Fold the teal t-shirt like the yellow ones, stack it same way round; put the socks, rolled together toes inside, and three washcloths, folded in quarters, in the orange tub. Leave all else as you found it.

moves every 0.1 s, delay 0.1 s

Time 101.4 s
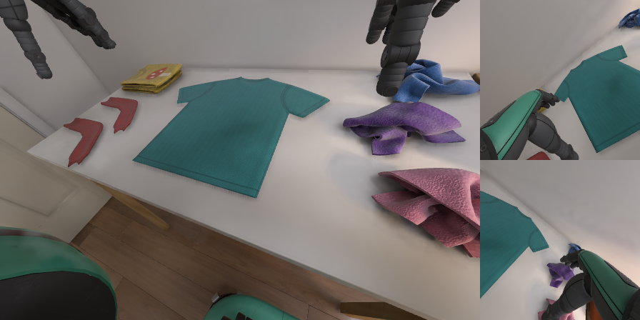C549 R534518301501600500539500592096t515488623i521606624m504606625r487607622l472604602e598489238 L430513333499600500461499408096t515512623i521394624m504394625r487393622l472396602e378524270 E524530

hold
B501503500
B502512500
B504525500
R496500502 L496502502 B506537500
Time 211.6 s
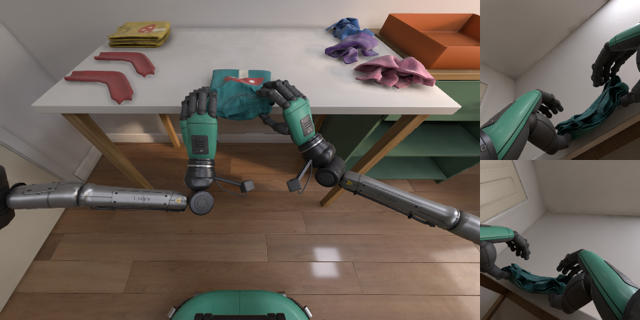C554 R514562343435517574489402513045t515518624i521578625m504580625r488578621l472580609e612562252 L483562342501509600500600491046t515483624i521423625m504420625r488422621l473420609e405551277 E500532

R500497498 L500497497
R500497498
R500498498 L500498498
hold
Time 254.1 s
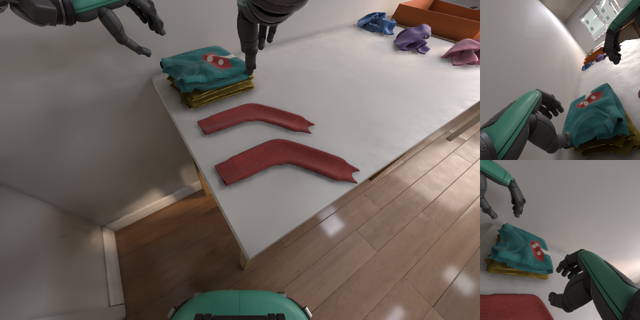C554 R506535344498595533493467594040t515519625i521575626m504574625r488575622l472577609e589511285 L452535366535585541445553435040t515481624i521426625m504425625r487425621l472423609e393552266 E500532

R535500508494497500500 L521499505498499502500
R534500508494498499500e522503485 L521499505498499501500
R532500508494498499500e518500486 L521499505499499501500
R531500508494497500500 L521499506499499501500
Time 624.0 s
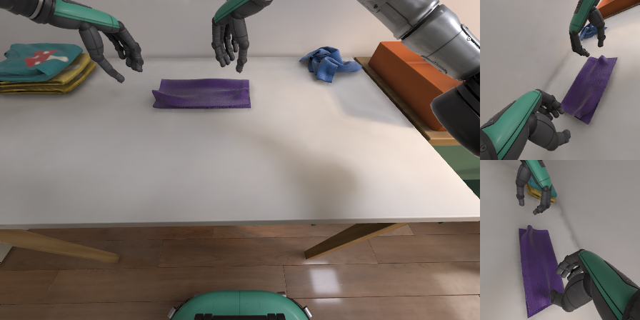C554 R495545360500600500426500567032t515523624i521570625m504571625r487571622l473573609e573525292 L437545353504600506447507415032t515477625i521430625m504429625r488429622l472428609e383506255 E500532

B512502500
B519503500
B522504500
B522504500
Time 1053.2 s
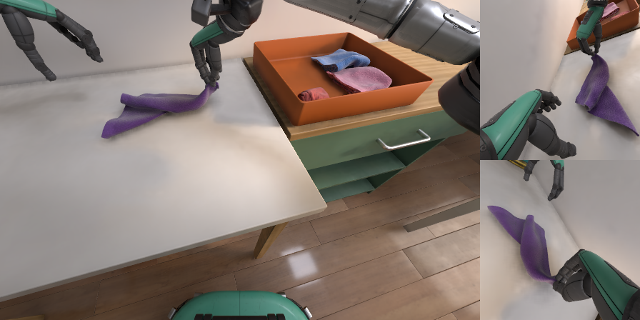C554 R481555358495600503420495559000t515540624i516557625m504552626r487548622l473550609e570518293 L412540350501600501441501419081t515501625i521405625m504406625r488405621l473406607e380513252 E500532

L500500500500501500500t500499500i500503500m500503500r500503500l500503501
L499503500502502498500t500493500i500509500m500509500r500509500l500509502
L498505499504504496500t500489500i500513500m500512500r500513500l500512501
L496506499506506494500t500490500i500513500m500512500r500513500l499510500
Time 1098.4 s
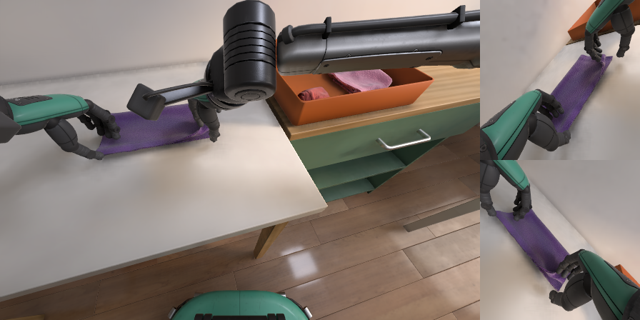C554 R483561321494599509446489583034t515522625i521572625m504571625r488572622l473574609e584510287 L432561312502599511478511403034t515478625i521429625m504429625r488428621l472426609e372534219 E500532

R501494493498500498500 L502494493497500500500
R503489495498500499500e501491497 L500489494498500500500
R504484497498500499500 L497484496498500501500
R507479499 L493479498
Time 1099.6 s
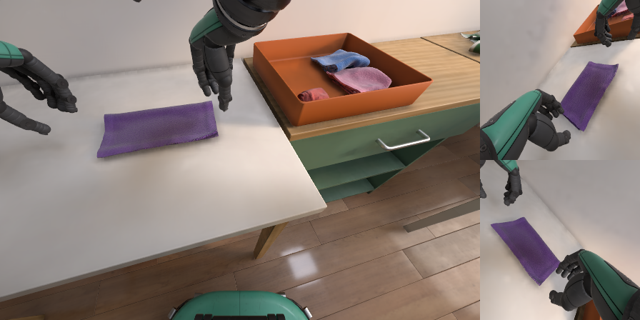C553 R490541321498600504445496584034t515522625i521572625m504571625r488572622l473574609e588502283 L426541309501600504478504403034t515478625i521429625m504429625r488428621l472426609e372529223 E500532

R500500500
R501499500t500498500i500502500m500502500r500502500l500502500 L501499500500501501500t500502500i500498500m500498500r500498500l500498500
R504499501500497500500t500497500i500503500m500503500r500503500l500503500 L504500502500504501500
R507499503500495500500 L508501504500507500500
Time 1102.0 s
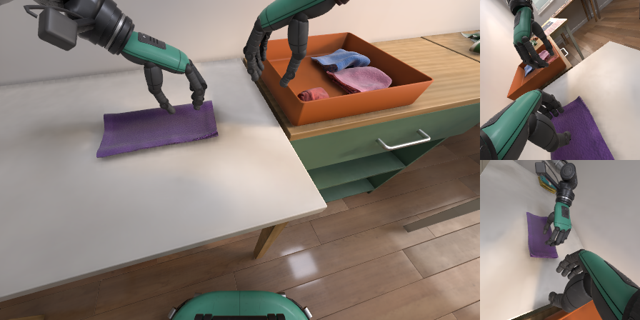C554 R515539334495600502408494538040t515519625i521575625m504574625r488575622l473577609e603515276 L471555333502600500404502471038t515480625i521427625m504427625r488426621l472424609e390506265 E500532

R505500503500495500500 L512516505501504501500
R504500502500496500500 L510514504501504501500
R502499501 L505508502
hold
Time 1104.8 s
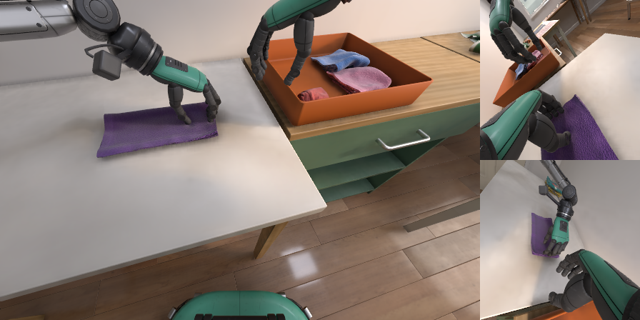C553 R517539336495600502405494532040t515519625i521575625m504574625r488575622l473577609e603517277 L476564335501600501403501478038t515480624i521427626m504427625r488426621l472424609e394509272 E500532

L498503499i500508499
L497503499t500495500i500507500m500506500r500505500l500505500
L497503499t500495500i500505500m500505500r500505500l500505500
L497503499t500495500i500505500m500505500r500505500l500505500
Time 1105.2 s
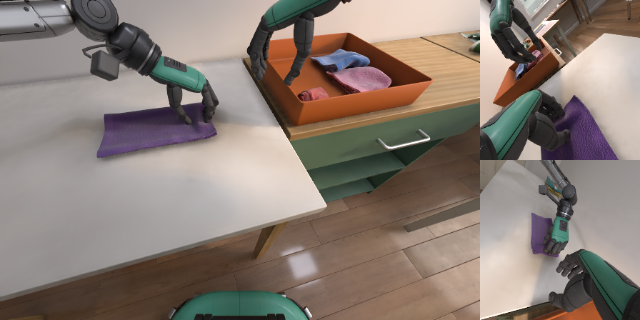C553 R517539336495600502405494532040t515519625i521575625m504574625r488575622l473577609e603517277 L475564335501600501403501478027t515476625i521435626m504433625r488432621l472431609e394509271 E500532

L497504499t500495500i500507500m500505500r500505500l500505500
L497503499t500494500m500505500r500505500l500505500
L497503499t500494499i500507499m500505500r500505500l500505500
Lt500493499i500508499m500505500r500505500l500505500
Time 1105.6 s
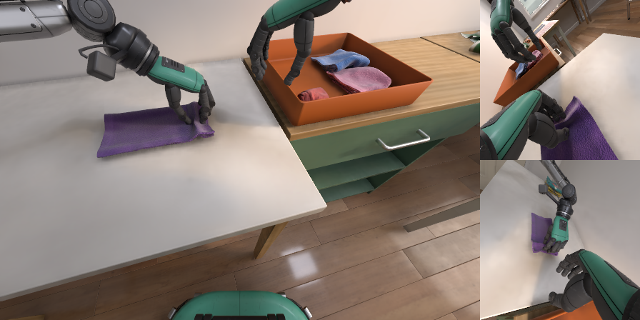C553 R517539336495600502405494532040t515519625i521575625m504574625r488575622l473577609e603517277 L474564335501600501403501478017t515472625i521441626m504439625r488438622l472437609e393509271 E500532

Lt501493499m500505500r500505500l500505500
Li500506500m500505500r500505500l500505500
Lt501499500i500507499m500505500r500505500l501505500
Li500508499m500506500r500505500l501505500
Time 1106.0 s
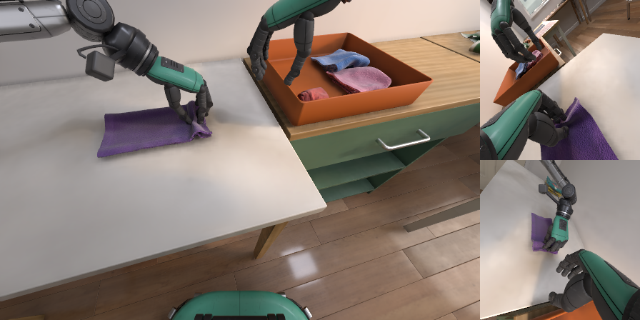C553 R517539336495600502405494532040t515519625i521575625m504574625r488575622l473577609e603517277 L474564335501600501403501478010t515470625i521446627m504444626r488444622l472444609e393509271 E500532

Li500504499m500506500r500505500l500505500
Lm500506499r500505500l500505500
Lt500495499i500502499r500506500
Lt501482495i499510496m501505497
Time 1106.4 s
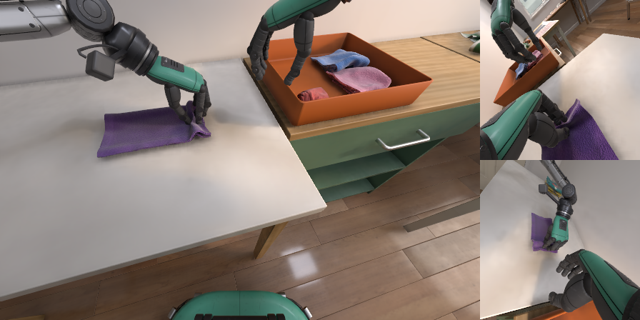C553 R517539336495600502405494532040t515519625i521575625m504574625r488575622l473577609e603517277 L474564335501600501403501478008t515472625i521449626m503448626r488450622l472450609e393509271 E500532

Lt503469489i498517493m501508496
Lt505460482i497522490m501510494
hold
L499503500t504461482m502511494
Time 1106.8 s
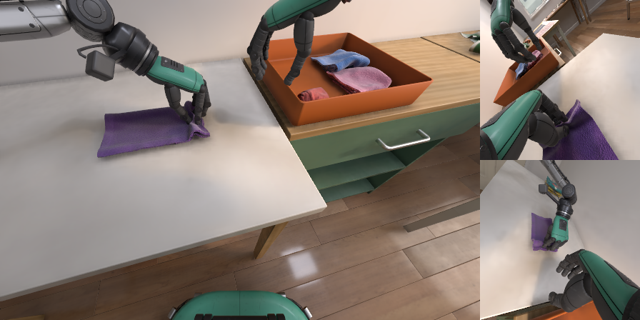C553 R517539336495600502405494532040t515519625i521575625m504574625r488575622l473577609e603517277 L474564335501600501403501478004t515469625i522451625m503449625r487453622l472451609e393509271 E500532

Li496521490m502511495
hold
Lm501512494
Lt504461482
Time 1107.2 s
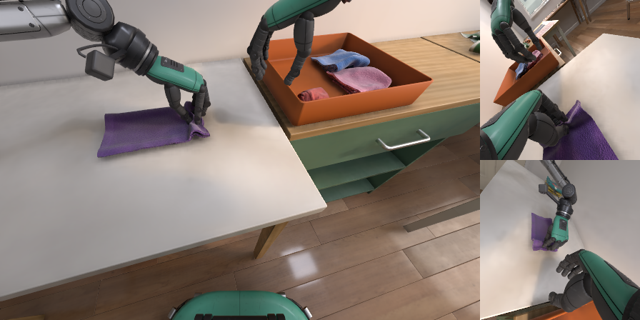C553 R517539336495600502405494532040t515519625i521575625m504574625r488575622l473577609e603517277 L474564335501600500403501478003t515468625i522451625m502449626r488453622l472451609e393509271 E500532

Lm502512494
hold
hold
hold
L498497499500500499500
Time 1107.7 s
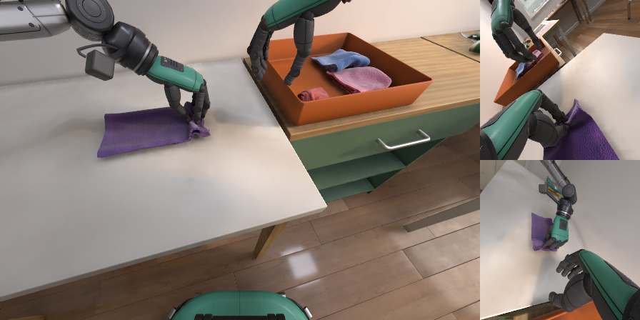C554 R517539335495600502405494532040t515519625i521575625m504574625r488575622l473577609e603517277 L474564335501600501403501478003t516468625i522451625m508449626r488453622l472451609e393509271 E500532

L497494499
R500500500 L495491499500500498500
L494488499500500498500
L492486498500500497500
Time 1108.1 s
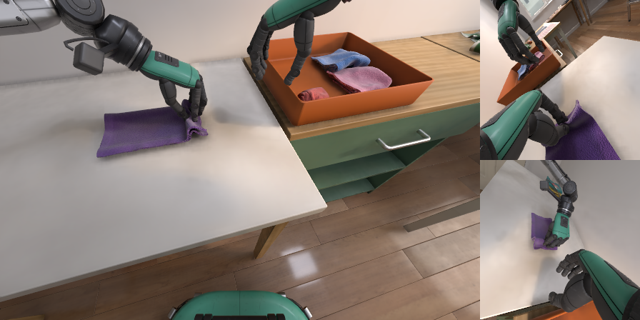C554 R517539335495600502405494532040t515519625i521575625m504574625r488575622l473577609e603517277 L473561334503600501403503477003t516468625i522451625m508449626r488453622l472451609e392509269 E500532

L491486498501500497500
L490487497501500496500
L488488497501500496500
L487489497501500497500
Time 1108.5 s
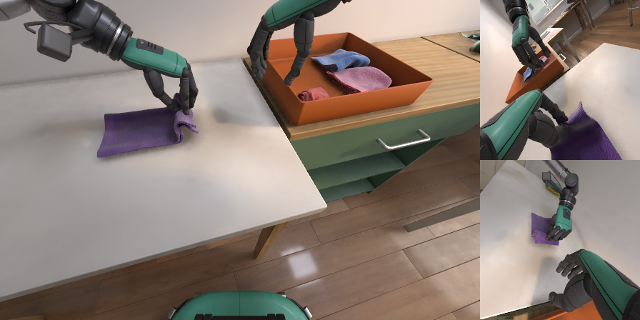C554 R517539335495600502405494532040t515519625i521575625m504574625r488575622l473577609e603517277 L469555334508600502403509477003t516468625i522450625m508449626r488453622l472451609e389509266 E500532

L487490497500500497500
L488493497500500497500
L489495497500500498500
L494497498
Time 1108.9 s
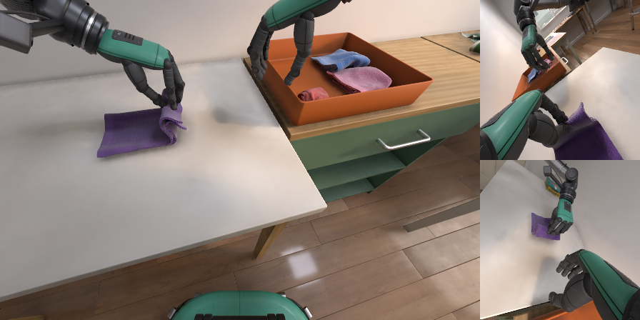C554 R517539336495600502405494532040t515519625i521575625m504574625r488575622l473577609e603517277 L464552333512599503403513477003t516467625i522450626m509449626r488453622l472451609e385511261 E500532

hold
hold
hold
hold
L496498498501500498500
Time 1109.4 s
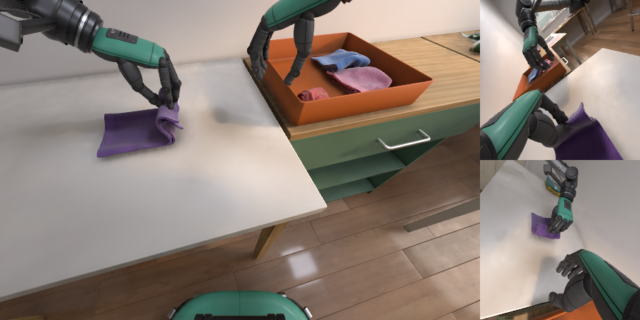C554 R517539336495600502405494532040t515519625i521575625m504574625r488575622l473577609e603517277 L463551332513599502403513477003t516467625i522450626m509449626r488453622l472451609e385511260 E500532

L491496497501500497500
L488495497501500496500
L487495497502500495500
L486496496502501495500
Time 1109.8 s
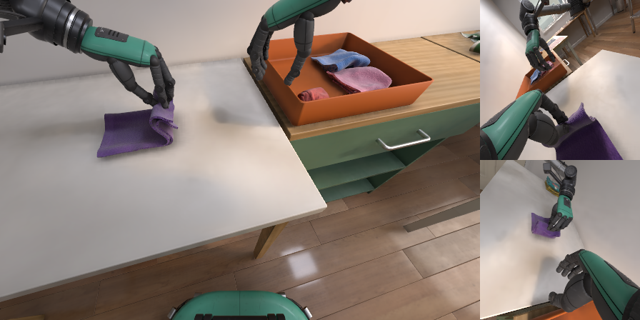C554 R517539336495600502405494532040t515519625i521575625m504574625r488575622l473577609e603517277 L460550331517599504404517478003t516467625i523450626m509449626r488453622l472451609e383512257 E500532

L484497496501501495500i496522489
L483498496501500494500
L483500496501500494500
L482502495502500494500
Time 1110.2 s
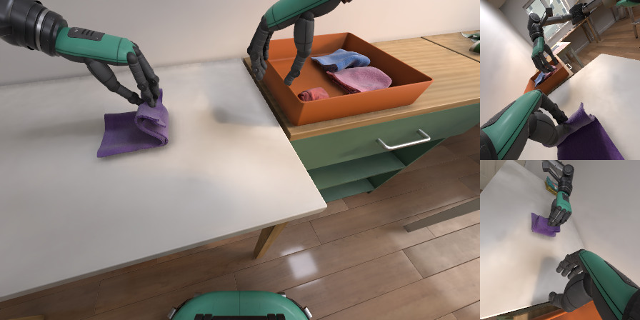C554 R517539336495600502405494532040t515519625i521575625m504574625r488575622l473577609e603517277 L453549330525597506406525479003t516467625i522449626m509449627r488453622l472451609e379516252 E500532

L481504495502500493500
L481506495501500492500
L482508496501500492500
L482509496502500493500
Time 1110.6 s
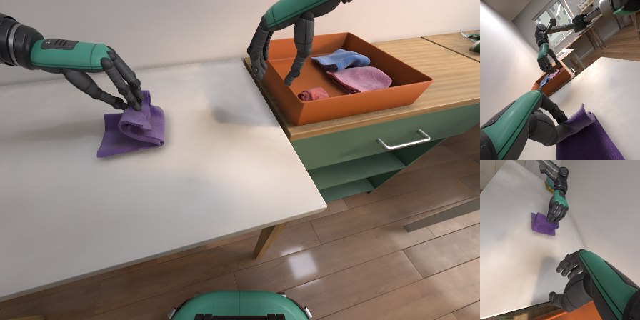C554 R517539336495600502405494532040t515519625i521575625m504574625r488575622l473577609e603517277 L447550328533594508408534479003t516466625i522449626m509448627r488453622l472451609e376520245 E500532

L483509496502500493500
L485509496502500493500
L487510496501500493500
L488510497501500493500
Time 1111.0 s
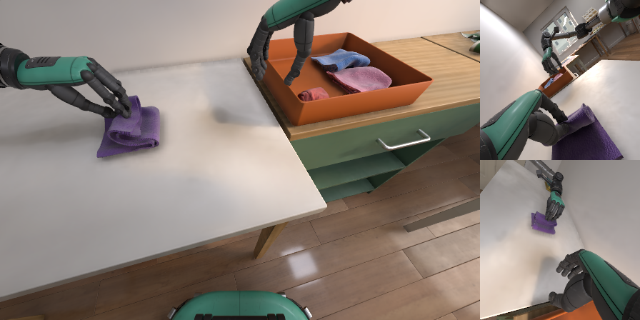C554 R517539336495600502405494532040t515519625i521575625m504574625r488575622l473577609e603517277 L439554327545589511413546481003t516466625i522449626m509448627r488453622l472451609e374523240 E500532

L489509497501500494500
L490508498501500495500
L492506498501500496500
L496503499501500497500
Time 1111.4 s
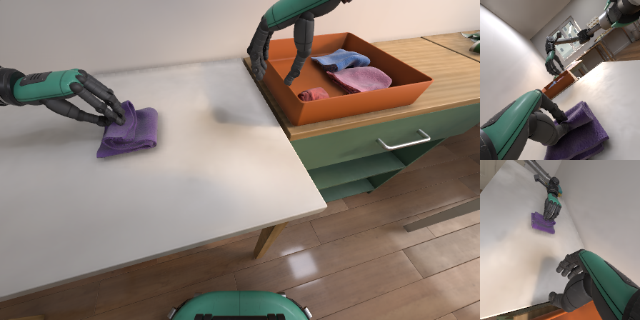C554 R517539336495600502405494532040t515519625i521575625m504574625r488575622l473577609e603517277 L435557326552585512418553481003t516466625i522449626m509448627r488453622l472451609e373525237 E500532

L499501499
hold
hold
hold
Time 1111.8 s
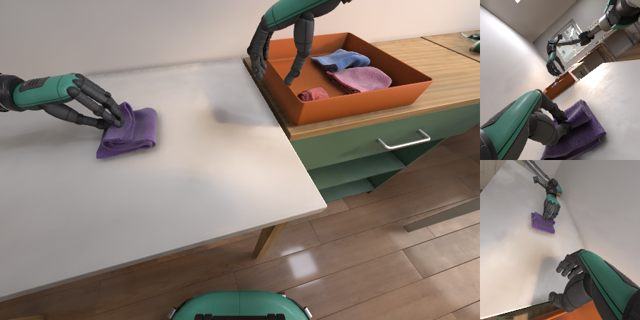C554 R517539336495600502405494532040t515519625i521575625m504574625r488575622l473577609e603517277 L433559325555583513420556482003t516466624i522449626m509448627r488453622l472451609e373526236 E500532

L498499499499500502500t503465483i497522489m496513493r500499500
L497499499499500503500t501479492i499507497m496503496r499488502l496490503
L496499499499500503500t499507500i500482501m498481500r498471502l498477503
L496499499499500504500t500527500i499467499m500464500r500463500l500465500
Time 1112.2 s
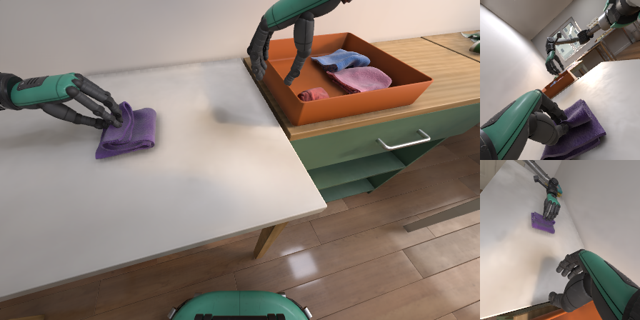C554 R517539336495600502405494532040t515519625i521575625m504574625r488575622l473577609e603517277 L433559325553584512418554481003t515466624i522447626m504447627r487451622l472449610e373525236 E500532

L497499499499500505500t500533500m500468499l503470498
L498499499499500505500t500525500i499479498m499483498
L499499499499500504500t500509499m499495498r501494498l502493498
L500498500499500504500i500497500
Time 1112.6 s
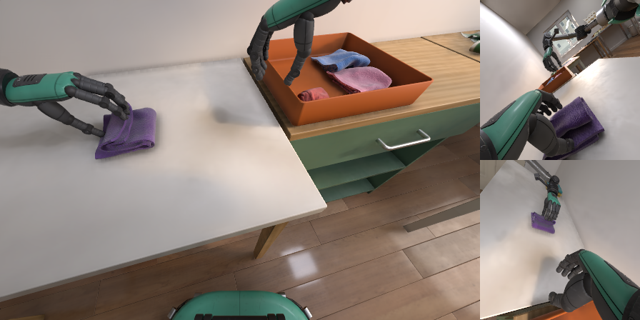C554 R517539336495600502405494532040t515519625i521575625m504574625r488575622l473577609e603517277 L431559325547588511415548480065t515494624i521414625m504414626r487414622l472413610e373525236 E500532

L500498500499500505500m500499500
L501499500499500505500
L501499500499500504500
L501499500499500504500
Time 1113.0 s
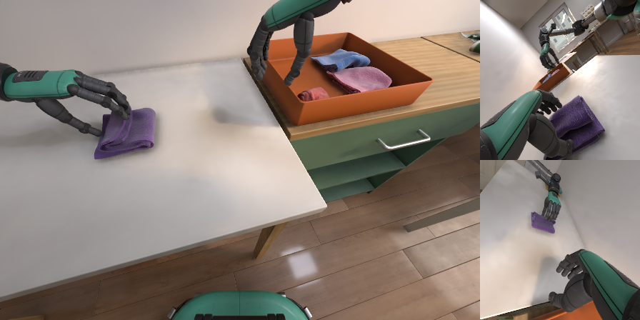C554 R517539336495600502405494532040t515519625i521575625m504574625r488575622l473577609e603517277 L431559325541591509411542479067t515494624i521412625m504413625r488412621l473413610e373524237 E500532

L501499500499501505500
L501499500499501505500
L501499500499500504500
L501499499499500504500
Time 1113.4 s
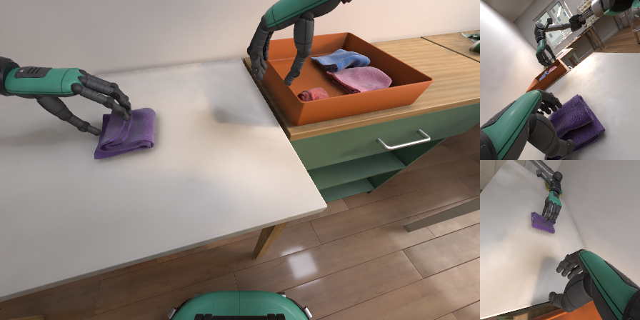C554 R517539336495600502405494532040t515519625i521575625m504574625r488575622l473577609e603517277 L431558325535593508409536479067t515494624i521413625m504413625r488412621l473413610e374523238 E500532

L501499499499500504500
L501500500499500505500
L501500500499500505500
L501500500499500505500
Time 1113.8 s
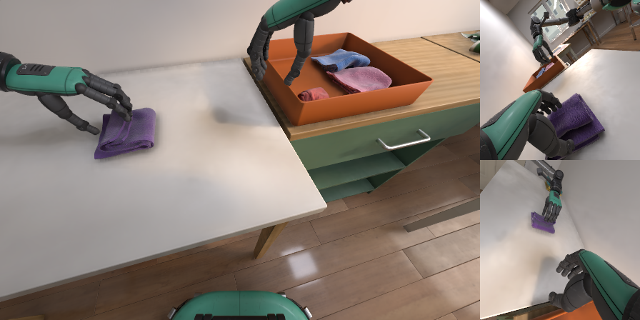C554 R517539336495600502405494532040t515519625i521575625m504574625r488575622l473577609e603517277 L431558325529596506407530479067t515494624i521413625m504413625r488412621l473413610e374522239 E500532

L501500500499500504500
L501500500499500504500
L500500500499500503500
L500500500499500503500e500496501
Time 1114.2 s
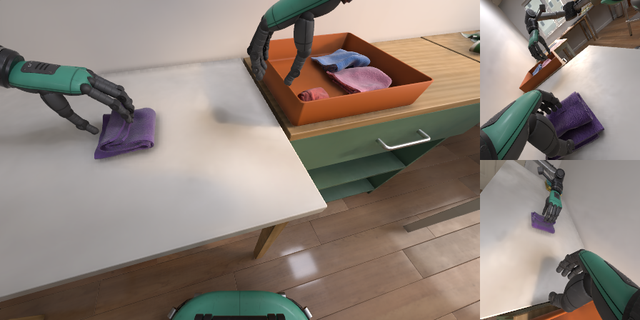C554 R517539336495600502405494532040t515519625i521575625m504574625r488575622l473577609e603517277 L431559325522598505405522478067t515494624i521413625m504413625r488412621l473413610e374522240 E500532

Le500496501
L501499499500500502500
hold
hold
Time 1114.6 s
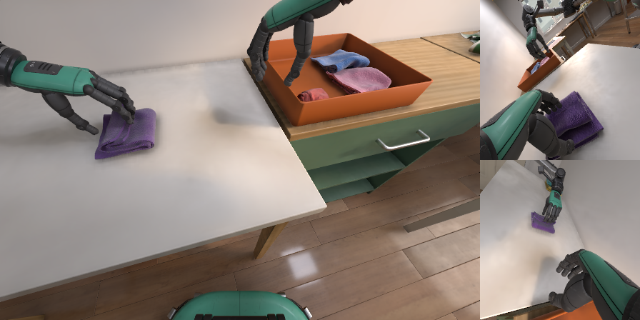C553 R517540336495600502405494532040t515519625i521575625m504574625r488575622l473577609e603517277 L431559325519598504404519478067t515494624i521413625m504413625r488412621l473413610e375520241 E500532

L500500500
hold
L501500499500500501500
L504498498499500505500
L507497497498500509500
L508498498497500512500
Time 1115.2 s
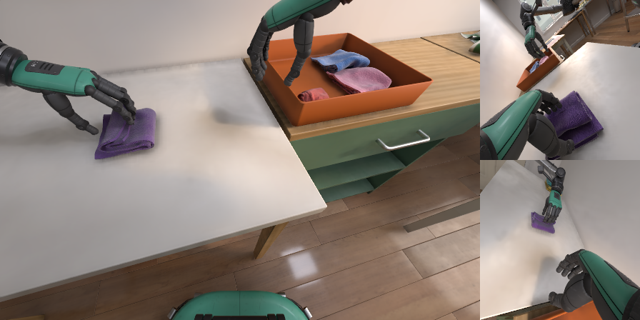C553 R517540336495600502405494532040t515519625i521575625m504574625r488575622l473577609e603517277 L431559325517598504404517478067t515494624i521413625m504413625r488412621l473413610e375520242 E500532

L507499500497500513500t500499500
L506501501497501513500
L505501500497501513500
L503501500497500513500
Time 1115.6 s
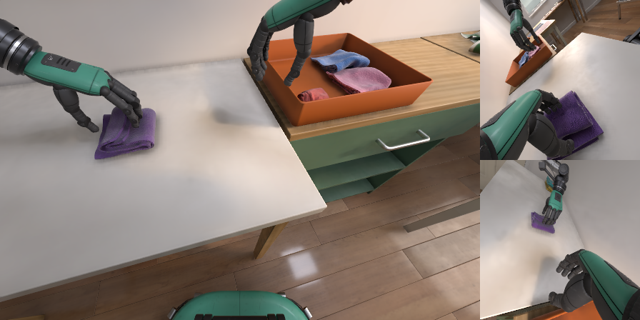C553 R517540336495600502405494532040t515519625i521575625m504574625r488575622l473577609e603517277 L434559324497600499403497478066t515494624i521413625m504413625r488412621l473412610e377516247 E500532

L501499500497500512500
L498499499498500509500
L495499498499500505500
L492499497500500502500
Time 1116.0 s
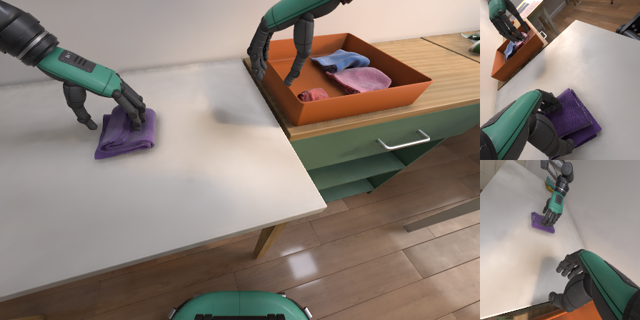C553 R517540336495600502405494532040t515519625i521575625m504574625r488575622l473577609e603517277 L433559324480598495405479478066t515494624i521412625m504413625r488412621l473412610e379512251 E500532

L491499498
L491498498
L490498497
L489498497
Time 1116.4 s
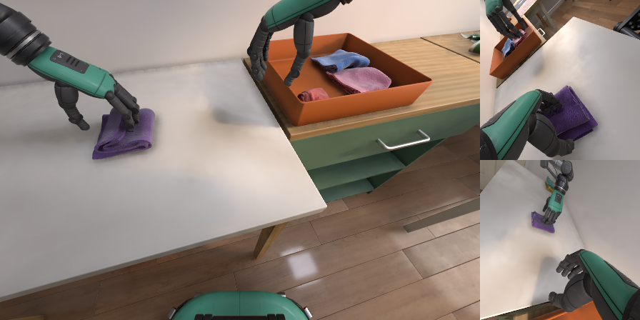C553 R517540336495600502405494532040t515519625i521575625m504574625r488575622l473577609e603517277 L430558323478597495405478478066t515494624i521412625m504412625r488412621l473412610e379512250 E500532

L488498497500500499500
L488497497501500498500
L487497496501500497500
L486497496
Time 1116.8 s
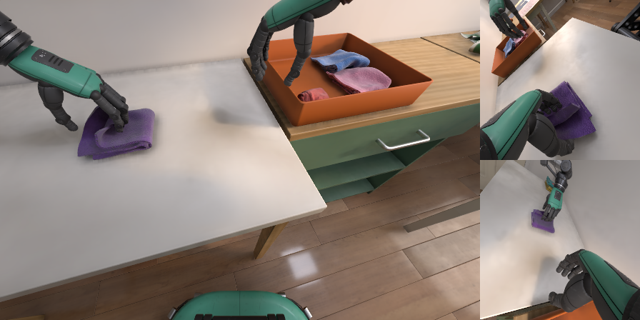C553 R517540336495600502405494532040t515519625i521575625m504574625r488575622l473577609e603517277 L425558322480598496405479478066t515494624i521412625m504412625r488412621l473412610e377514246 E500532

L486498497500500498500
L486499497500500498500
L486500496500500498500
L486500496501500498500
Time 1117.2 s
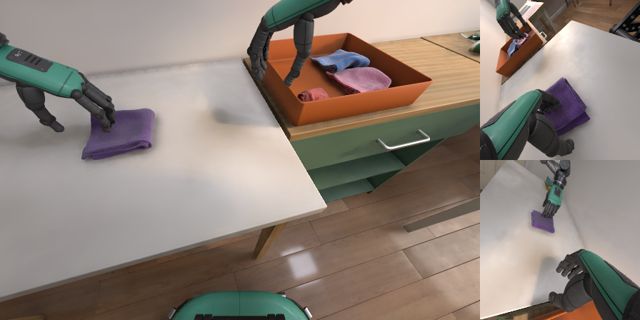C553 R517540336495600502405494532040t515519625i521575625m504574625r488575622l473577609e603517277 L419557320483599496404483478066t515494624i521412625m504412625r488412621l473412610e376516243 E500532

L486501497501500497500
L486501497501500497500
L486502496501500496500
L486501496501500496500
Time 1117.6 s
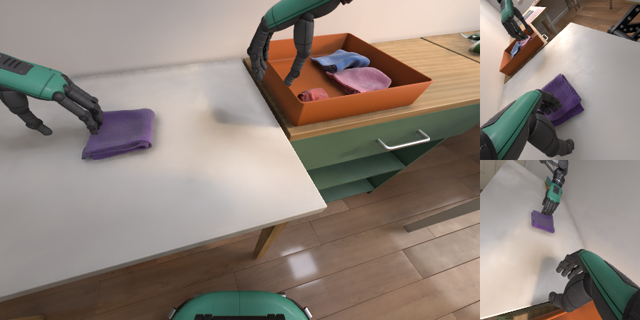C553 R517540336495600502405494532040t515519625i521575625m504574625r488575622l473577609e603517277 L413557319487599497403487478066t515494624i521412625m504412625r488412621l473412610e374518239 E500532

L485500496501500496500
L486496497501500496500
L487492497501500495500
L488486497501500495500
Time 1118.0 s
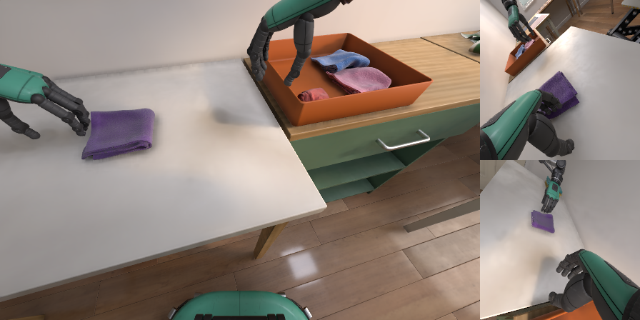C553 R517540336495600502405494532040t515519625i521575625m504574625r488575622l473577609e603517277 L408558318493600499403493478066t515494624i521412625m504412625r488412621l473412610e373521235 E500532

L490482497501500496500
L492479498500500498500
L494479498
L496486499
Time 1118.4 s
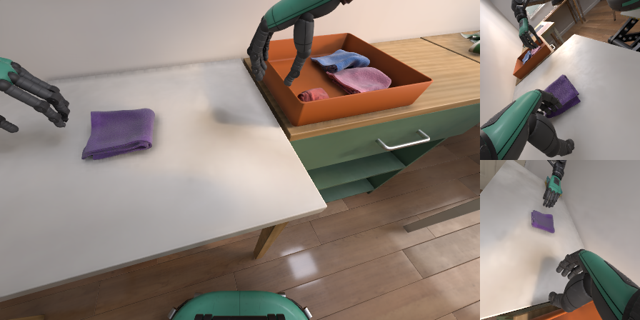C553 R517539336495600502405494532040t515519625i521575625m504574625r488575622l473577609e603517277 L403550317500600500402500478066t515494624i521412625m504412625r488412621l473412610e373521234 E500532

hold
L500499500
hold
R499499500t500498500i500501500m500502500r500502500l500502500
R493500499500498500500i500502500
